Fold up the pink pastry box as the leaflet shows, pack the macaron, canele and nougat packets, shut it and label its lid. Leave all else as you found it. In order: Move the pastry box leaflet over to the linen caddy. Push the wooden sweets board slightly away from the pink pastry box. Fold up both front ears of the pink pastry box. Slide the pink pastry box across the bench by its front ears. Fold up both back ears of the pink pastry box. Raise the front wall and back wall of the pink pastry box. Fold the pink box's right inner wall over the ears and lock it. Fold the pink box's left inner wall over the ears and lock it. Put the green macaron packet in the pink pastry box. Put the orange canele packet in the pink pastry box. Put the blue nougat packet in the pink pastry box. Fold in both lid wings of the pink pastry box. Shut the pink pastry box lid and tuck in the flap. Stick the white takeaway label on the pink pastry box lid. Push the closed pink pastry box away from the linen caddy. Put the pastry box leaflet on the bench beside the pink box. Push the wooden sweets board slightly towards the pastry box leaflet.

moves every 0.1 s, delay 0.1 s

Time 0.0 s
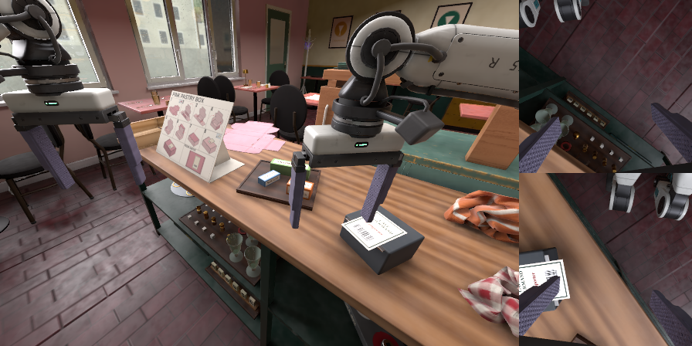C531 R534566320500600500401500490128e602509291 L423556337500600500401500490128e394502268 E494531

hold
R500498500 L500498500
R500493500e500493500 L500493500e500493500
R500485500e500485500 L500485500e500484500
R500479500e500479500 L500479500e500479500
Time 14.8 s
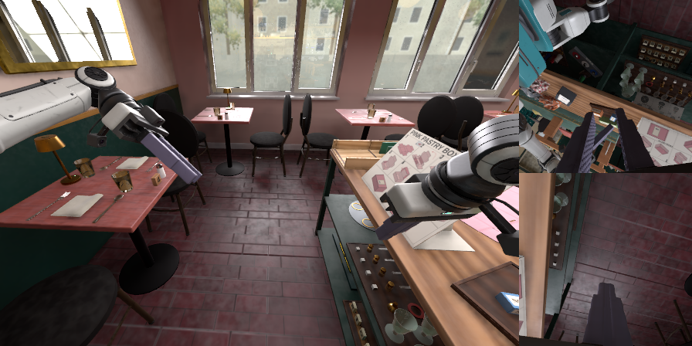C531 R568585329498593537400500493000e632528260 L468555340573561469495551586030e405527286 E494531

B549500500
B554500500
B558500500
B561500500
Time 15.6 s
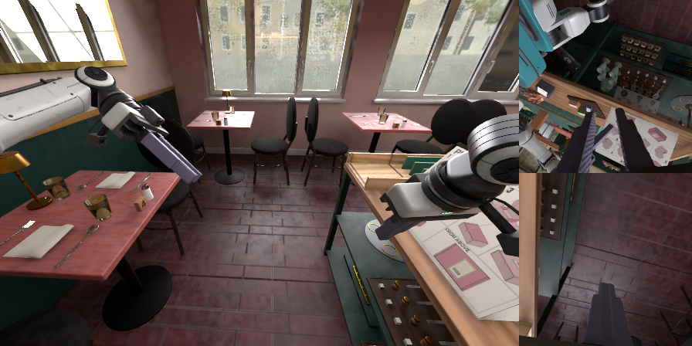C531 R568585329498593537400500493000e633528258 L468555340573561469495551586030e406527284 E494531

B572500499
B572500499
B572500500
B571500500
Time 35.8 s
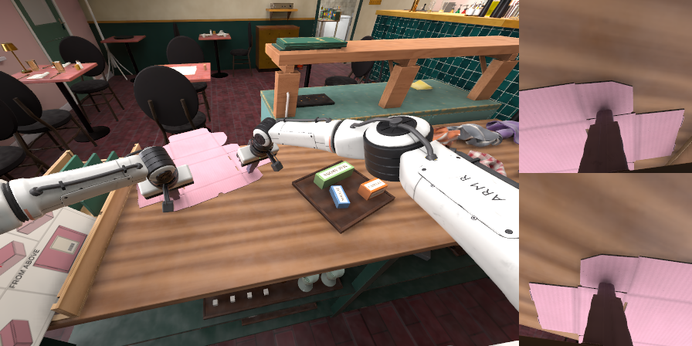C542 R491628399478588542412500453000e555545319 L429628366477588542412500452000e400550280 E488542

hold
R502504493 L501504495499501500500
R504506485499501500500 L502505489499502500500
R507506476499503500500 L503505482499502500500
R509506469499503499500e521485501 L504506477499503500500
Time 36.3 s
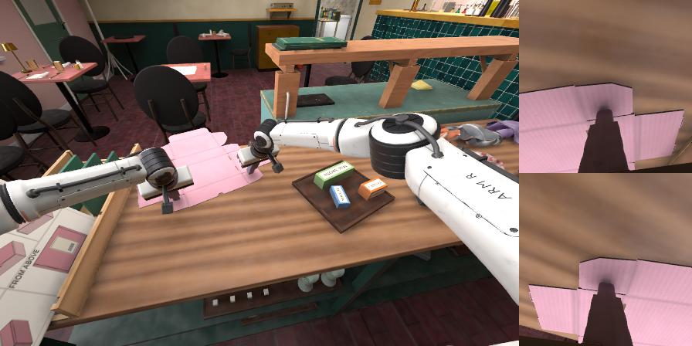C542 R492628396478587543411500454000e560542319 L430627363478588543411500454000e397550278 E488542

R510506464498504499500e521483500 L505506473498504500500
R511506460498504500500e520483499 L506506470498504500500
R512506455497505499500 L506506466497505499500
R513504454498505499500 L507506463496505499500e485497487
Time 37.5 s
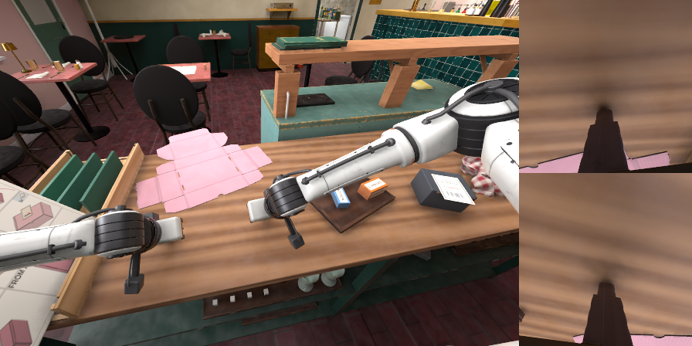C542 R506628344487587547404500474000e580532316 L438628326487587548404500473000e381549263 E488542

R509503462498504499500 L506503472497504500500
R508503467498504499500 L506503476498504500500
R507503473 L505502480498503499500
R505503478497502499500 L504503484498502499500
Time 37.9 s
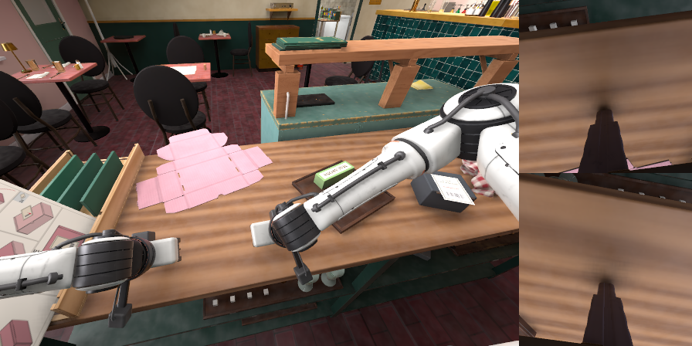C542 R509628328490587548402500481000e579534317 L441628315490587548402500481000e378550258 E488542

R504503487 L502502490498501500500
hold
hold
hold
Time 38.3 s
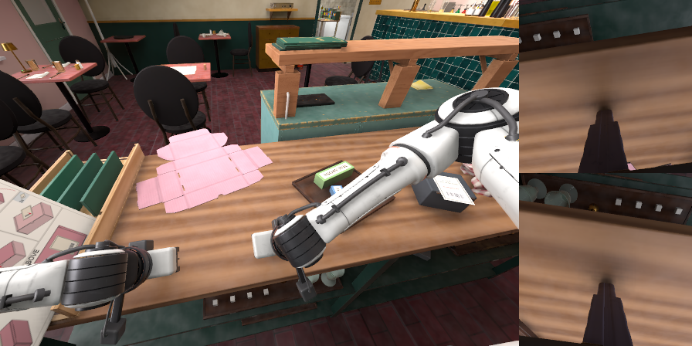C542 R510628324491588547402500482000e578535317 L441628312491588547402500482000e378550258 E488542

R500491508498499500500e506486498 L495490507498499500500
R499480521498498500500 L490479517497497499500
R497482539500496500500 L483482531497494499500
R496493550499494499500 L477493542497492499500
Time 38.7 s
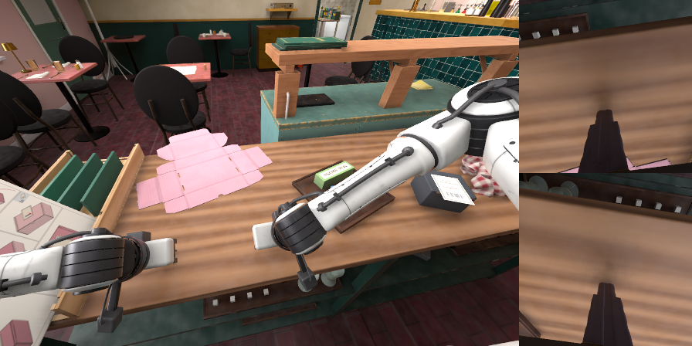C542 R510624329491588546402500480000e581530316 L439624315491589545402500480000e377547258 E488542

R496498556499494500500e505494497 L475498548496491499500e507492512
R496498557500494500500e501495499 L474498547496491499500e510492516
R496498556500494500500e496499501 L475497546497491499500e512496517
R495498556500494500500e492502503 L475498547497491498500e515499520
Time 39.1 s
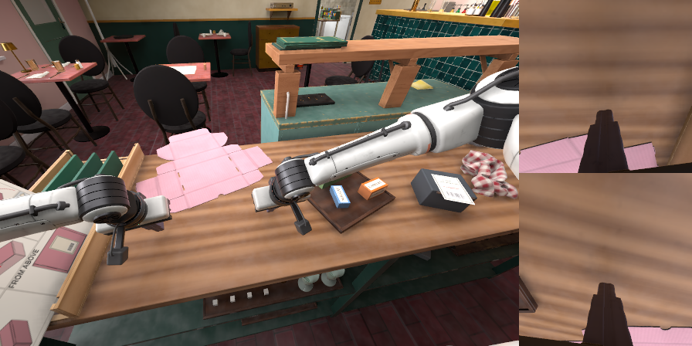C542 R508622352487589544404500472000e583527315 L429622334487592538406500467000e381543263 E488542

R495499556500493500500e488505504 L474500547497491499500
R495499556500493500500 L476503543497491499500
R496499555500494500500 L487514529
R496499555500494500500 L497524514500498500500
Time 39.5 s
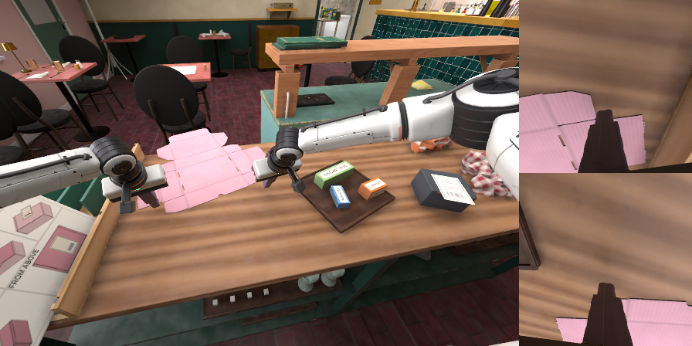C542 R506621376483589541407500463000e578529317 L418622354485594531411500455000e388544272 E488542

R495500551500494499500 L502518505
R496501547500494499500 L504507503
R495510534500496500500 L505501502
R495524516500498500500
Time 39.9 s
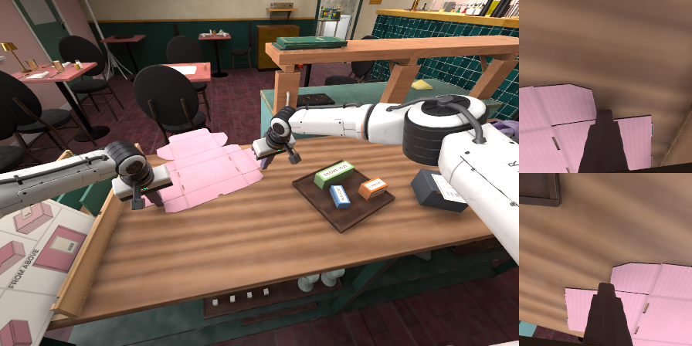C542 R505621399480590539411500455000e566539319 L418628358484594530412500453000e392548275 E488542

R494524504 L502496501
R494512499 L502489501
R495502497 L503482502
R495501496 L505480503
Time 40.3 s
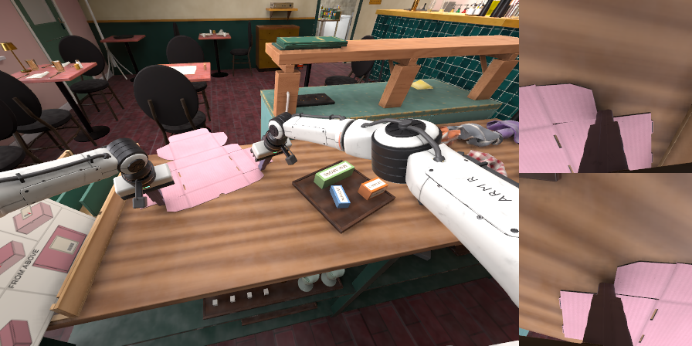C542 R503628404480590539412500453000e559547319 L419626359484594530412500453000e393547275 E488542

R495497497e498495501 L504492502
R495490497e500489501 L499510499
R493483496 L495518497
R491481495 L495514496
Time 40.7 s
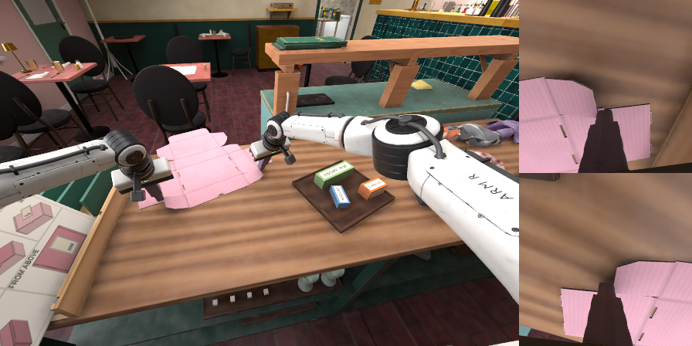C542 R502626403480590539411501454000e558544319 L419623359483594530412499453000e393546275 E488542

R495492496 L496507497e498500499
R501509499
R505517502
R506513503
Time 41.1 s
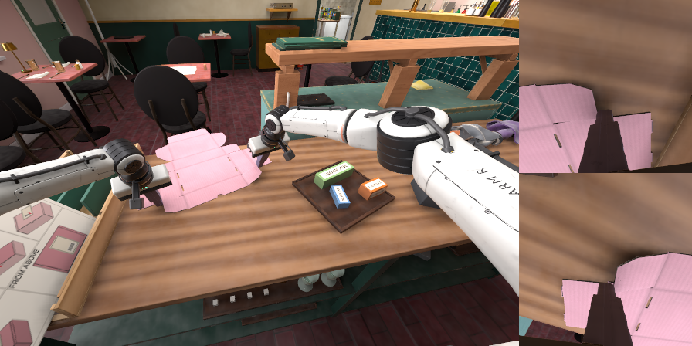C542 R501625403480590539412500453000e559544319 L418627358484594530412500453000e392547274 E488542

R505506503
R503503501
hold
hold
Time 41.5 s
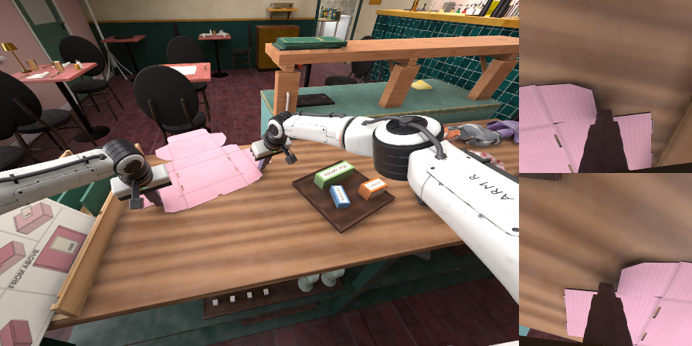C542 R503627403479590539412500453000e559545319 L418627358484594530412500453000e392547274 E488542

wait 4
L499501500
hold
hold
L500499500
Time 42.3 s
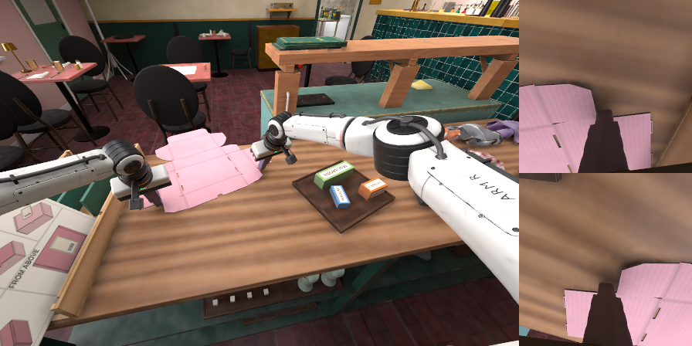C542 R503627403479590539412500453000e559545319 L418627358484594530412500453000e392547274 E488542

R499502501500499500500 L500495498500499500500
R498504502500498500500 L502492498500498500500
R498503501 L507497502
L512503506
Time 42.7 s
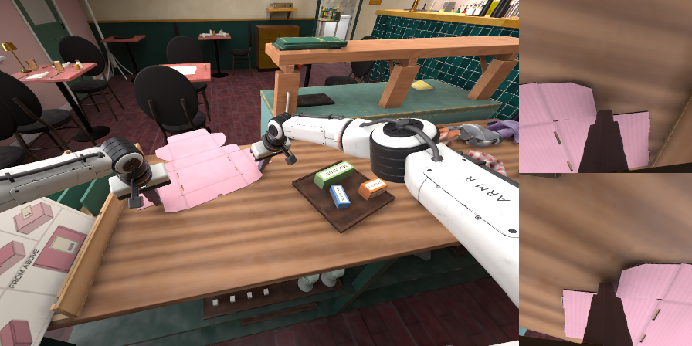C542 R502628404479590538412500452000e558546319 L418625358483594530413500452000e391546274 E488542

R497500499 L509509505
R494498497 L503511502
R493490496499500502500 L500508500
R494482497498500504500
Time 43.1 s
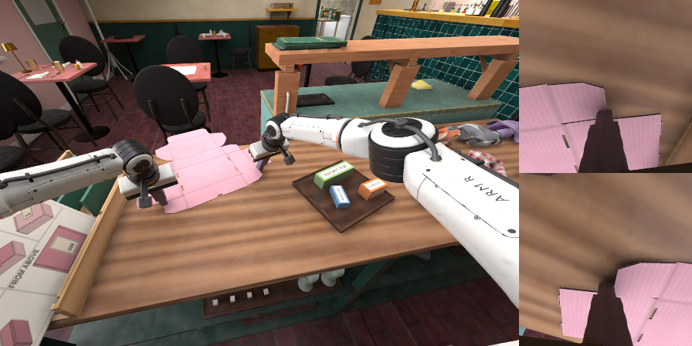C542 R501627403479590538412500452000e557546319 L421628359483594530413500452000e394548277 E488542

R490480495496500507500
R486479493494500510500
R479482489494500511500
R473487486495500509500
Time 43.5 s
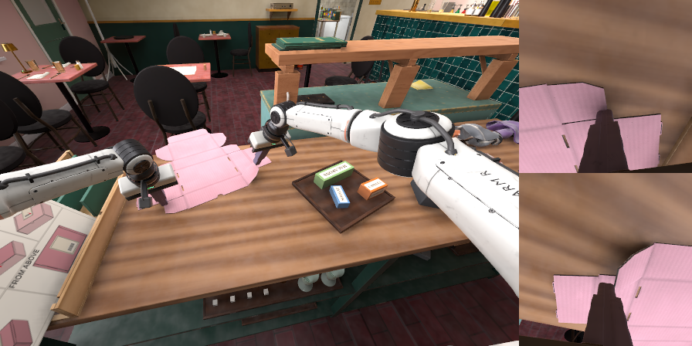C542 R497618401469589533413487453000e560543319 L421628359483594530413500451000e394548277 E488542

R466496482498499504500e493494500
R463503480501500499500e484493501
R466513482501500497500e478497499
R471520484501500497500e479506498
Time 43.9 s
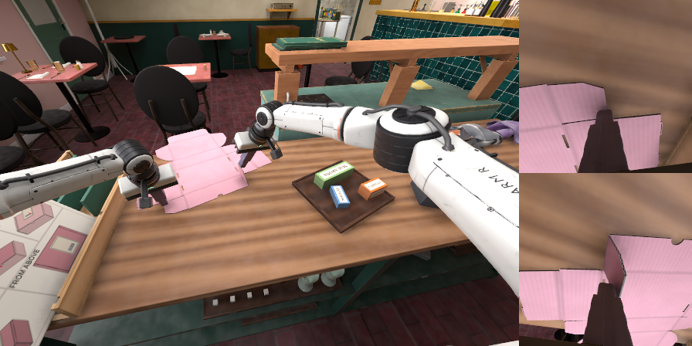C542 R482617393465588531414483453000e558541319 L421628360483594530413500452000e394548277 E488542

R481521490501500498500e484508498
R489519494501500499500 L500504499
R496513499 L499499499
R499508500 L496493498
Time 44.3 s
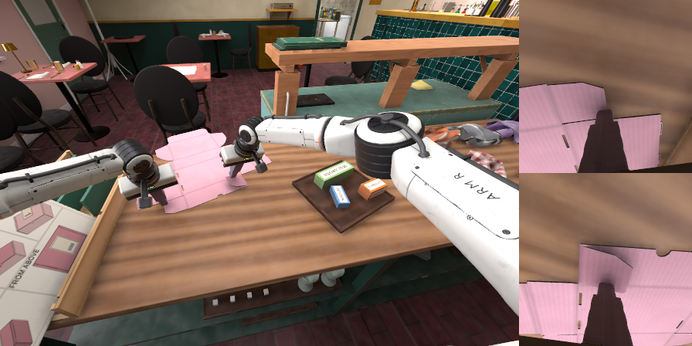C542 R475625389468589533413486452000e550544318 L421628359483594530413500452000e394548276 E488542

R500503501 L490492495
R500502500 L487496492
L491505495
L499510500
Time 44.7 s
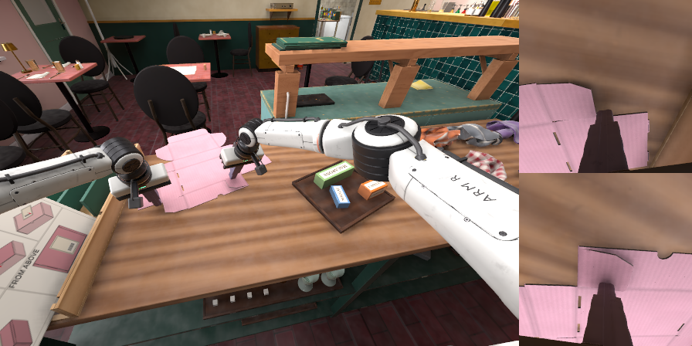C542 R475626389468589533413486452000e550545318 L417626357483594530413500451000e391547274 E488542

L504508503
L506501504
L506491503501500498500e500493501
L507482504502500496500
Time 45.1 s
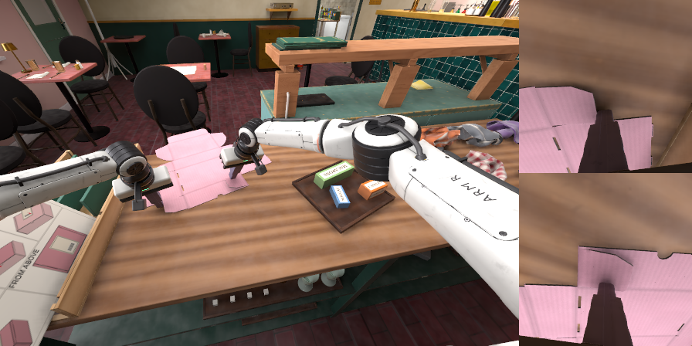C542 R475626389468589533413486452000e550545318 L418627358484594530413501451000e392547274 E488542

L511477506504500492500
L515477508506500489500
L521482512507501489500
L527487515505501491500
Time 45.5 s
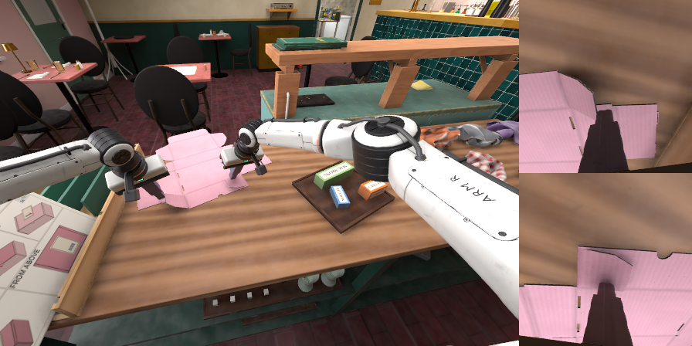C542 R475626389468589533413486452000e550545318 L422619360494593536414513451000e389545272 E488542

L535496519502500496500
L537503521500500501500
L535512519499500503500e534502525
L529519516499500503500
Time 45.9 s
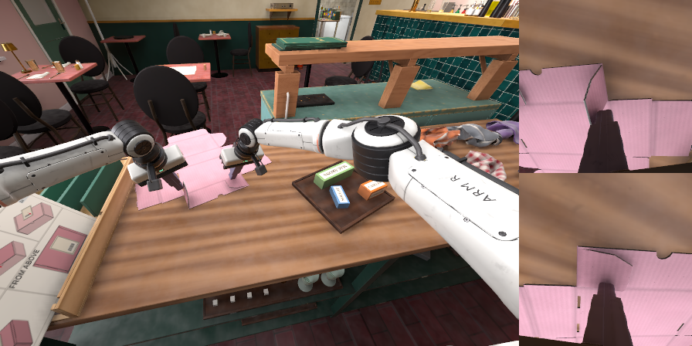C542 R475626389467589533413486452000e550545318 L437618368498593538414518452000e396546278 E488542

L519520511499500502500
L510518506499500501500
L504513503
L501508501
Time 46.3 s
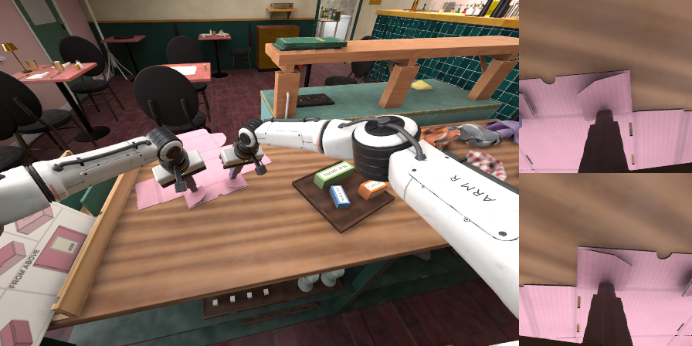C542 R475626389467589533413486452000e550545318 L444626372495593536413514452000e407549285 E488542

hold
R501500500 L499500500
R504491502 L496491498
R510481505 L490481495
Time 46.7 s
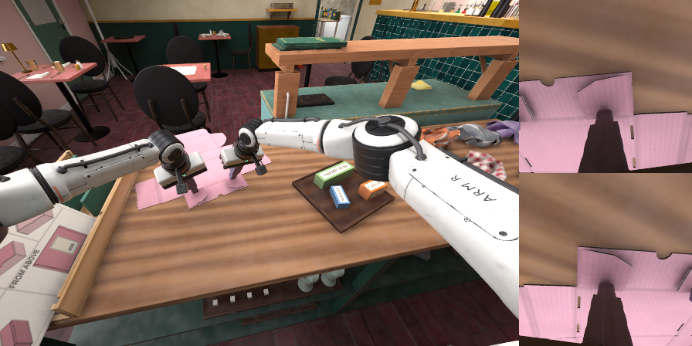C542 R475626389468589532413486452000e550545318 L444626372495593536413514452000e408550285 E488542

R520474511 L480474489
R529473516500500499500 L471473484500500501500e472483485
R534478519501500497500 L466478481498500503500e474483484
R532484518502500496500 L468484482497500504500
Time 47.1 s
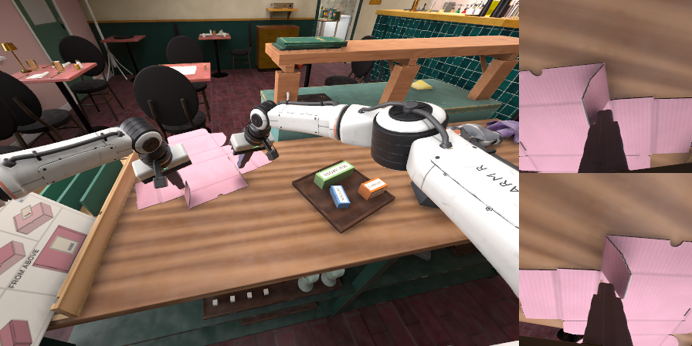C542 R487614395469589533413488452000e558539319 L432614365493593536413512452000e396542279 E488542

R519491511502500497500 L481492489498500503500
R506497504
hold
R500501500
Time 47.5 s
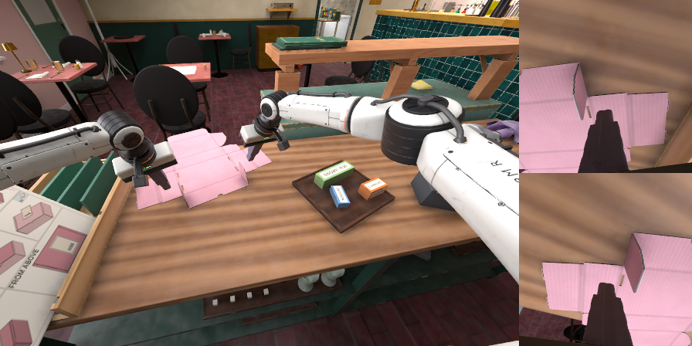C542 R492612398472589535413491452000e560538319 L427612363491593534413509452000e393541276 E488542

hold
R500501500500500500526 L500500500500500500526
hold
hold
hold
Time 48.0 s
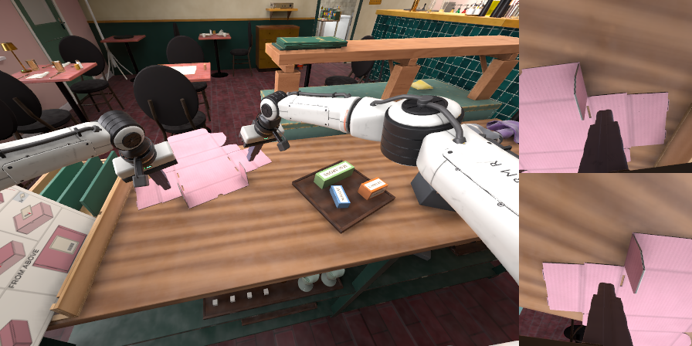C542 R492612398472589535413491452002e560538319 L427612363491594534413509452002e393541276 E488542

hold
hold
hold
R498497496501500497500 L506494497499500501500
R496493490502500492500 L514487493499500502500
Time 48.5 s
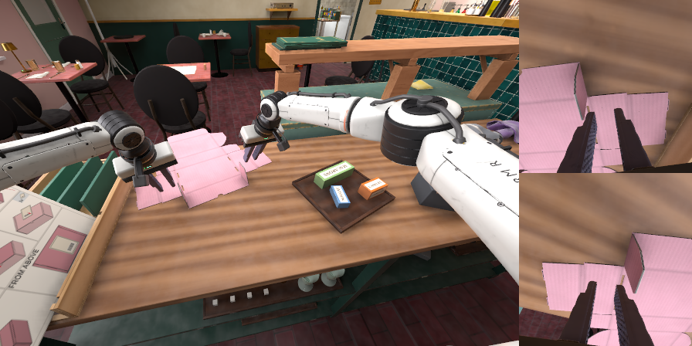C542 R492612398472589535413491452026e560538319 L427612363491593534413509452026e393541276 E488542

R494491487503499490500 L521488497
R494491487503500490500e486481498 L522497506
R490495487502500493500 L516509508
R482500487 L507519504
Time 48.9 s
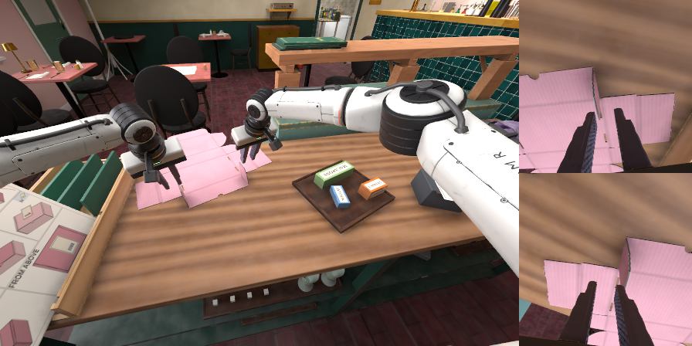C542 R490609393483591538413504452026e556531319 L435608362489594534413507452026e398539280 E488542

R485510491500500499500 L501524501
R494519497 L501525501500500500500
R501525501 L502518501
R504525502
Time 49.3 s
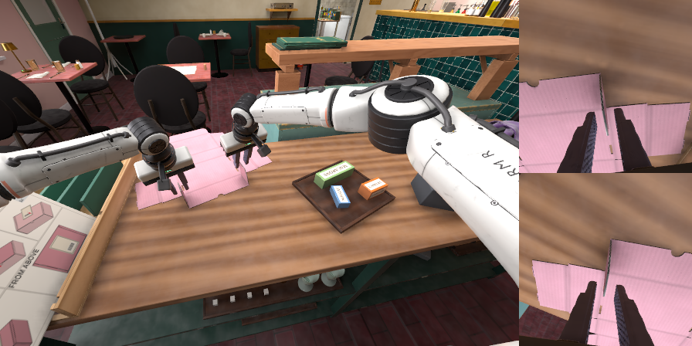C542 R485614390486591539413507452026e551534318 L437619363489594533413507451026e401545281 E488542

R502517501 L499501500
R501507500
hold
hold
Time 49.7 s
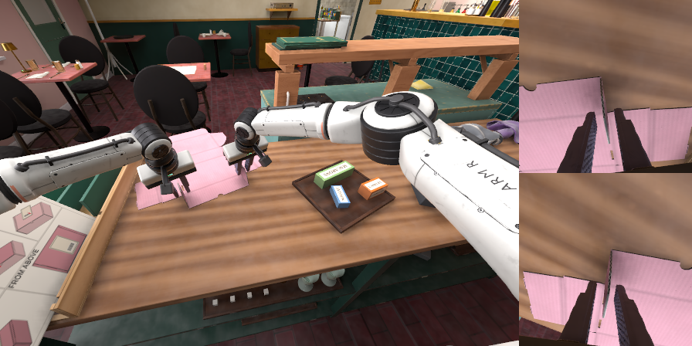C542 R485620390486591539413507452026e551536318 L437620363489594533413507452026e401545281 E488542

R500499501500500500474 L500500500500500500474
hold
hold
hold
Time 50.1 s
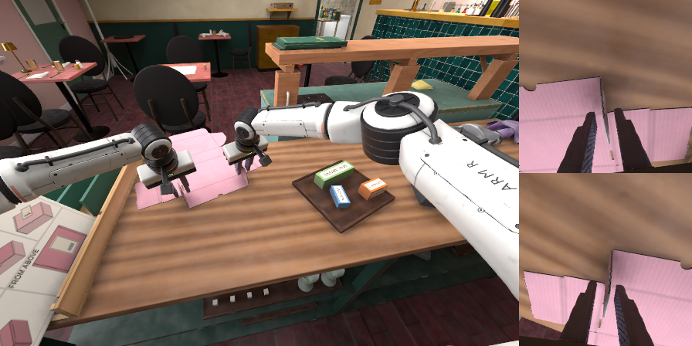C542 R485620390486591539413507452026e551536318 L437620363489594533413507452022e401545281 E488542

hold
hold
hold
R500497500 L500499500e500495500
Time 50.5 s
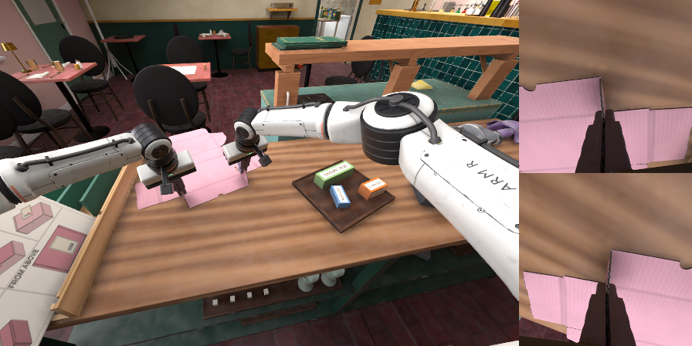C542 R485620390486591539413507452002e551536318 L437620363489594533413507452002e400545281 E488542

R501492500 L500497500
R502491493500501500500 L502496495500501500500
R505496483500502500500 L503498487500502500500
R504499484500502500500 L502499487500502500500
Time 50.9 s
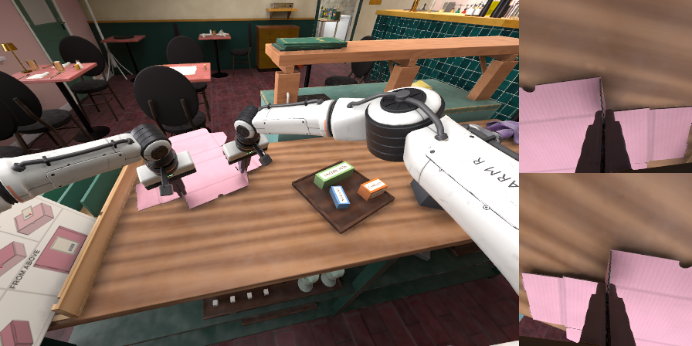C542 R486618387487591539412507453002e554534319 L438619361489594533412507453002e399544280 E488542

L501500494
hold
hold
R503500491500501500500e505492499 L501499493500501500500
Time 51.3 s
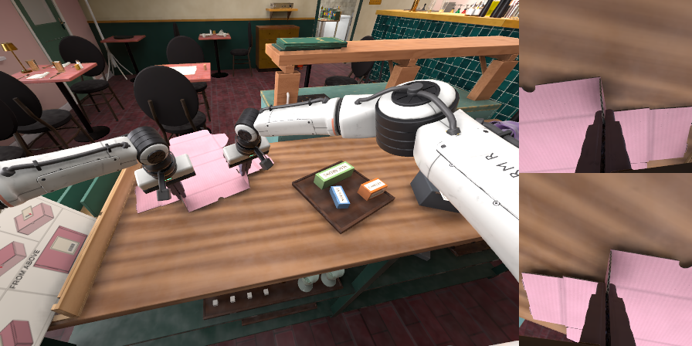C542 R487618385487591539412507453002e555533319 L438619359490594534412507453002e398544279 E488542

R505500482500503500500e508487499 L503498486500503500500
R506499475500504500500 L504498480500504500500
R508499470500504500500 L505498477500504500500
R509501464500504500500 L506500472499505500500
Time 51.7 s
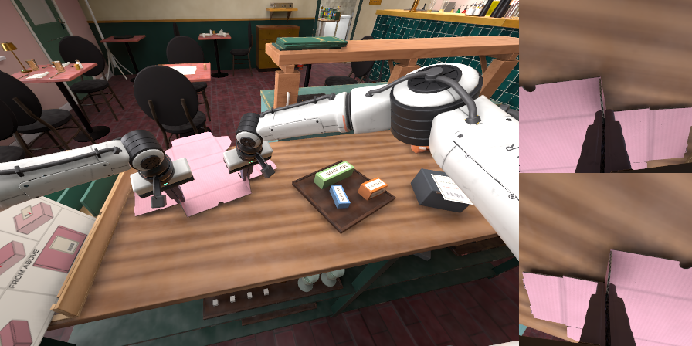C542 R490617375489591540410507458002e560526318 L440618351491594534410507458002e393543276 E488542

R510501461500505500500e512485497 L506500469499505500500e486496488
R510501458499505500500e510485497 L506500467499505500500e485496488
R511500456499506500500e509487497 L507500466499506499500e486498486
R511501455500506500500e507489497 L507501466500506499500e487499486
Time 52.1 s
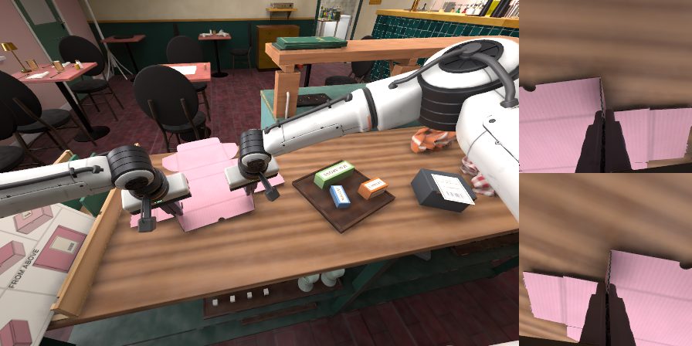C542 R493618359491591540407507464002e563522317 L442618339493594534407507464002e388542272 E488542

R511501456500506500500e503490497 L507501466500506500500
R510502458499506500500 L507501467499506500500
R510502460499505500500 L507502469499505500500
R509503463499505500500 L507503472499505500500
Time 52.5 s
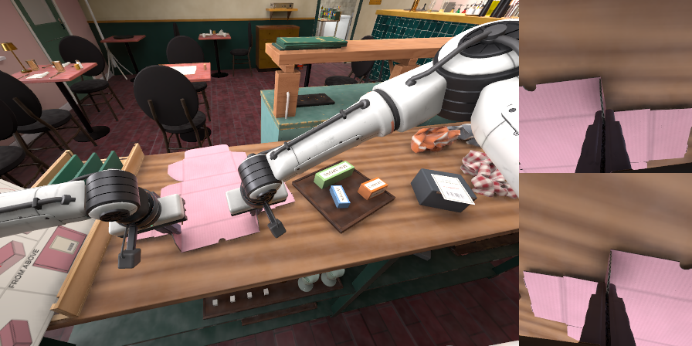C542 R498618340495591541404507473002e565517316 L445618325497594535404507473002e383542266 E488542

R508503468500505500500 L506503476499505500500
R506504473e494499500 L504503480499504500500
R504503480500502500500e494499500 L503503484
R503502489e497500500 L502502491499501499500
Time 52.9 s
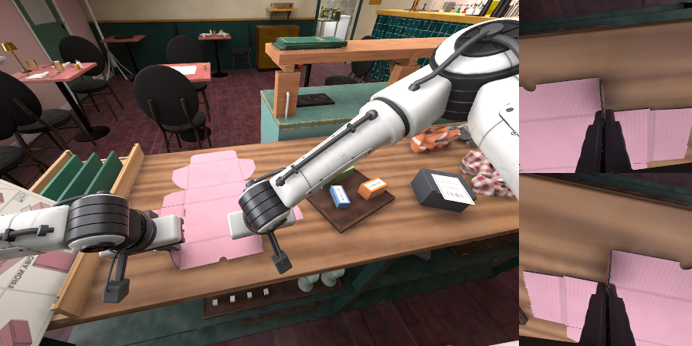C542 R501619327497591541403507478002e564517316 L447619315499594535403507478002e380543262 E488542

R501501496
hold
R500500500500500500500
R500500500500500500511 L500500500500500501511
hold
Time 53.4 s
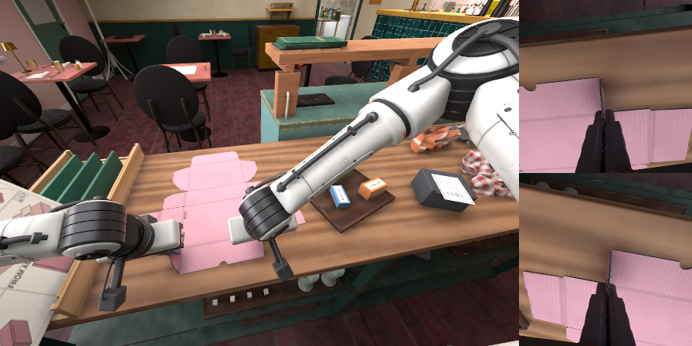C542 R502620325498591541402507479002e563517316 L448619313500594535403507479002e379543261 E488542

hold
hold
hold
hold
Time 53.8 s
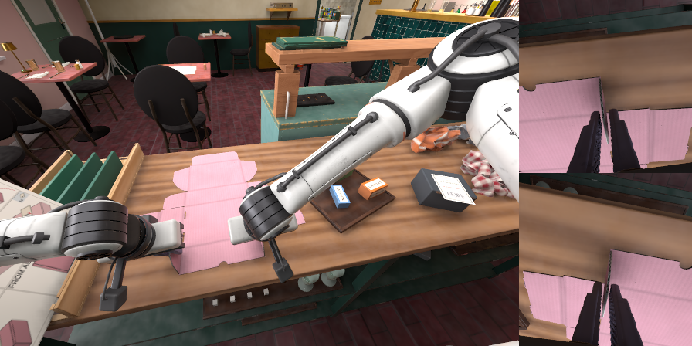C542 R502619325498591541402507479013e563517316 L448620313499594535402507479013e380543262 E488542

R499496500 L500496500
R498479500 L499479500
R498463500 L498463500
R499472499 L498472499e497484497
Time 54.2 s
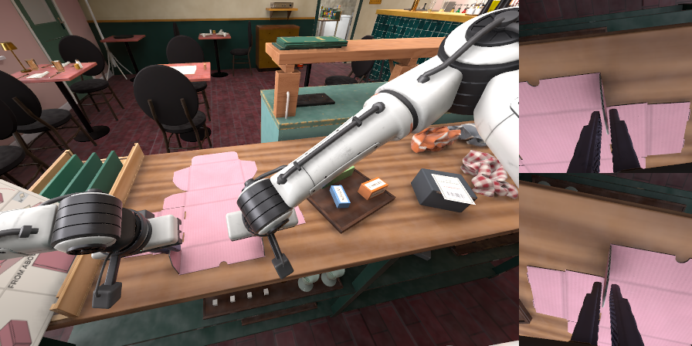C542 R501613325498591541402507479013e564515315 L447613313499594535402507479013e380542261 E488542

R500490499
L500500500
hold
R503500503500500500488 L497500502500500500488
